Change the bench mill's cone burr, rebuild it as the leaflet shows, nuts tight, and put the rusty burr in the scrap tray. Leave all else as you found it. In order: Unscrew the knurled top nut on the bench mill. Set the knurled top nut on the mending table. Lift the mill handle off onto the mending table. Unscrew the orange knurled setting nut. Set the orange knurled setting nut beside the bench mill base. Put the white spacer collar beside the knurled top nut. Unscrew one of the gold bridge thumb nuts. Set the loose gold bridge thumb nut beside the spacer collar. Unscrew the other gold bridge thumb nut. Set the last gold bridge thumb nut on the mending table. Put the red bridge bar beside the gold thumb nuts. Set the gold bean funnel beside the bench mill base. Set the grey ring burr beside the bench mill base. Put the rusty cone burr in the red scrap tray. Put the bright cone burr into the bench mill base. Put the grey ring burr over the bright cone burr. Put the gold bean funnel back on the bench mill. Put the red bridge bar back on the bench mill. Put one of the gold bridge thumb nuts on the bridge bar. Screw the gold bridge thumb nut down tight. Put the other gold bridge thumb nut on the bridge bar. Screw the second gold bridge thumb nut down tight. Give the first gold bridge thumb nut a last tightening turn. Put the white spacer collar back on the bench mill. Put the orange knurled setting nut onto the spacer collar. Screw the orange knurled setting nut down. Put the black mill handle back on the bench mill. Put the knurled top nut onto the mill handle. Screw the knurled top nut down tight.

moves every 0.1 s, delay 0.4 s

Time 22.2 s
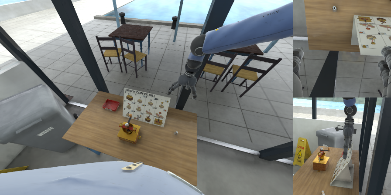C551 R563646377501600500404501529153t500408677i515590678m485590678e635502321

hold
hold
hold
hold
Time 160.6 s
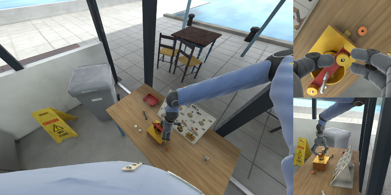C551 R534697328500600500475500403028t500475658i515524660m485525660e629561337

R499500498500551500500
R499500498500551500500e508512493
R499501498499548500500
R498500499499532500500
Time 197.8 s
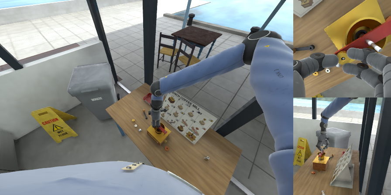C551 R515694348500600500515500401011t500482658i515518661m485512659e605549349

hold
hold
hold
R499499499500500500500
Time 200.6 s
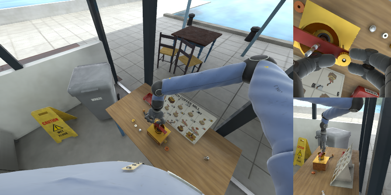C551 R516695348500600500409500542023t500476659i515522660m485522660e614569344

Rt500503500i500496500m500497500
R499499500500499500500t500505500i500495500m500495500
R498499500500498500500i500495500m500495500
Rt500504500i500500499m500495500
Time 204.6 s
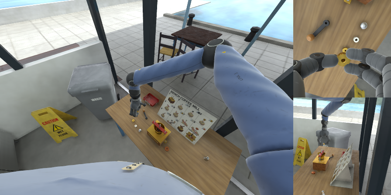C551 R477697373500600498456499410011t500482658i515516659m485515660e573558357

R468542520502513500500
R478541514e470543487
R488538508e485548485
R496533503e494544486
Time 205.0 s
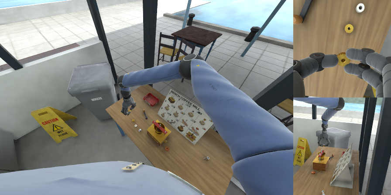C551 R459713385500600498435499424011t500482658i515516659m485515660e552575356

R500528500501500501500e497538488
R502519499e501526491
R502512499e502519493
R500505499e501511496
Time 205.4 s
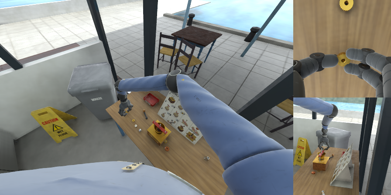C551 R451729390500600499429499430011t500482658i515516659m485515660e539592351

hold
hold
hold
Rt500504498i500496498m500497499
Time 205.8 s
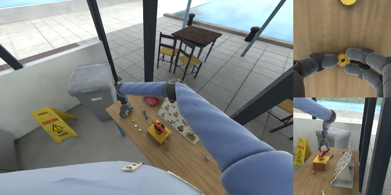C551 R450737390500600499429499430011t500482658i515516659m485514659e538604347

R501500499t500501500i500498500m500499500
R501499499t500499500i500501500m500501500
Rt500498500i500502500m500502500
R501499499t500497500i500503500m500504500
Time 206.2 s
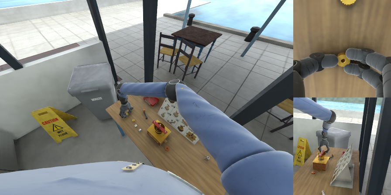C551 R450737390500600499429499430011t500481658i515515659m485514659e538605347

R501497499t500496500i500504500m500505500
R500493499t500495500i500506500m500508500
R500489499t500498500m500505500
R500480499i500503501
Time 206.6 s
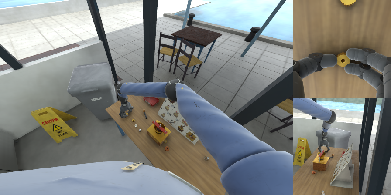C551 R450737390500600500429499430015t500479658i515517659m485516660e538605347

R500472499t500500501
R500469499
R500474499
R500484499
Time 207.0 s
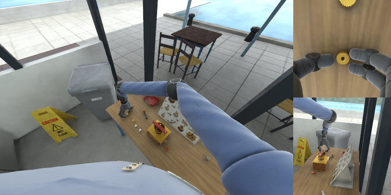C551 R450734390500600500429500430026t500475658i515523659m485523660e539603348

hold
hold
hold
Rt500498503i500502503m500503503
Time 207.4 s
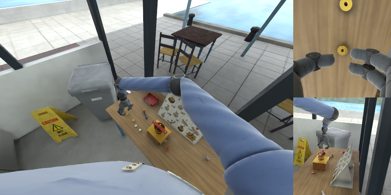C551 R450723390499600500429500430026t500475659i515524660m485523660e543598350

Rt500485513i500516513m500517514
Rt500462520i500540520m500541520
Rt500447515i500551515m500551515
Rt500453504i500543504m500543504
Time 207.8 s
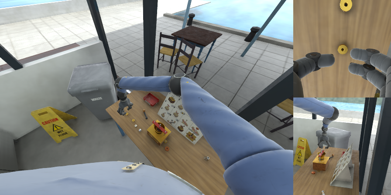C551 R450722390500600500429499430027t500475659i515524660m485523660e543597351

Rt500470497
Ri500515497m500514497
hold
Rm500505499
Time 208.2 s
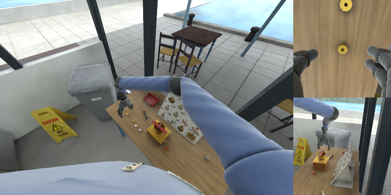C551 R450722390500600500429499430120t500428680i515570681m485570681e543597351

R501495499t500508500i500490500m500491500
R501489498t500512500i500487500m500487500
R504481496t500511500i500489500m500488500
R509474493t500509499i500489499m500489499
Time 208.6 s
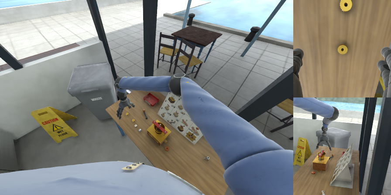C551 R450722390500600500429499430153t500408677i515591678m485589678e543597351

R517468488t500507500i500489500m500489500
R524464483t500506500i500489500m500488500e532477508
R531463478t500506500i500488500m500488500e538464509
R536464475t500507500i500488500m500488500e540462508
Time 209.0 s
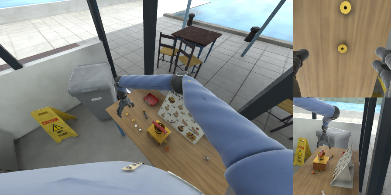C551 R452717389500600500429500430134t500421677i515577678m485576678e545595351

R540466472t500508500i500488500m500488500
R543468469t500509499i500488500m500488500
R545469467t500509499i500488500m500488500
R546473466t500509500i500488500m500488500
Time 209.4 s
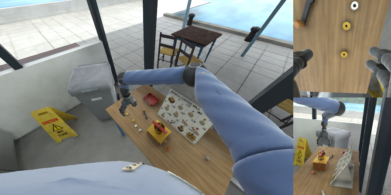C551 R462703382499600501429500430110t500429677i515562678m485561678e558585354

R547474466499500499500t500510500i500488500m500488500e551483491
R548476466t500510500i500488500m500488500e550483489
R548478465t500512500i500488500m500488500e551486486
R549481465t500512500i500488500m500488500e550486484
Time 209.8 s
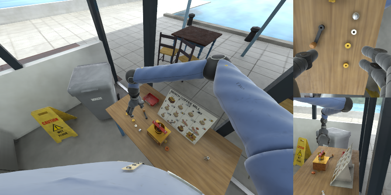C551 R480690369499600501429500430084t500440676i515547678m485546678e579574354

R548483465t500512500i500495500m500495500e548480483
R545487467t500512500i500495500m500495500e538460486
R540490470t500512500i500496500
R534495475t500505500i500498500m500498500
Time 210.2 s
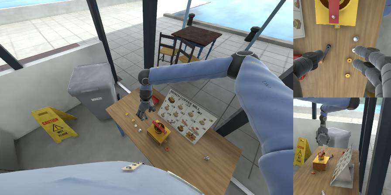C551 R500680355499600502428500430056t500453677i515533678m485532678e601568350

R526501480t500511497i500489497m500490497
R516505488t500505500i500499500m500499500e511485494
R508507493t500510497i500492498m500493498e502484499
Rt500499501i500504501m500504501e503494500
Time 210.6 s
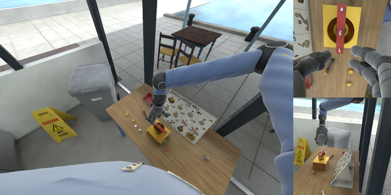C551 R518676342499600501428500430035t500468677i515526678m485525678e617556344

Rm500504501
hold
hold
R499509499
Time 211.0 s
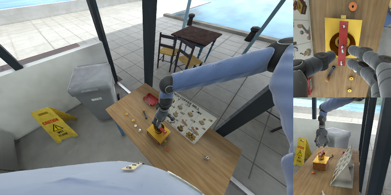C551 R525678338500600500428500430020t500477675i515520677m485520677e623551341

R498519499
R498528500
R499530500
R499528499e500520499
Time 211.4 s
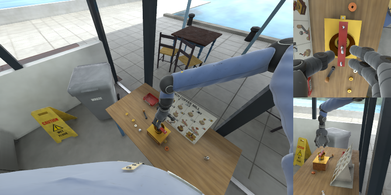C551 R525677338500600500428500430028t500474676i515524678m485524678e624551340

R499522499
R499516499
R499510499
R499504499
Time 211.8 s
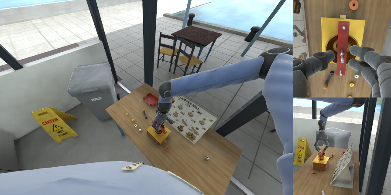C551 R525689338500600499428500430029t500474676i515524678m485525678e623560340

hold
hold
Rt500503500i500497500m500496500
Ri500496500m500495500
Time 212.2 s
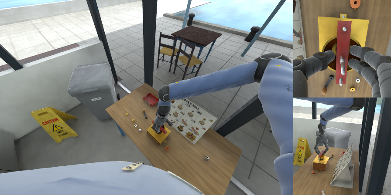C551 R525696338500600500429500430029t500474676i515524678m485525678e622565341

Rt500504500
Rt500504500i500496500m500495500
Rt500499500i500499500m500501500
Rt500503499i500498499m500497499
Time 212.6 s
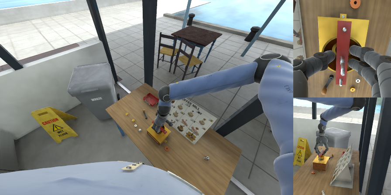C551 R525696338500600500429500430026t500475676i515523678m485523678e622566341

Rt500507497i500495498m500493497
Rt500511496i500492497m500490496
Rm500491497
Ri500492498
